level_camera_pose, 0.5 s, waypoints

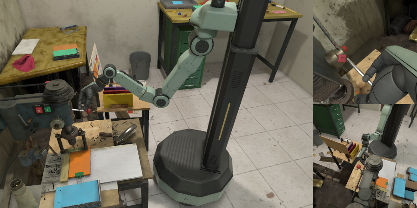R -395 839 1022, -22 64 -73, -74 38 56, 17, tips 19 32 149, 20 84 151, 8 53 89, -13 48 80. Base. Camera 1561, 2 62 79, 100 -3 0
R401710506478564427426538556017t500500500i500500500m500500500r500500500 B500500500

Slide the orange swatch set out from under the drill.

R413706487484588456413508548017i500499500r500500499
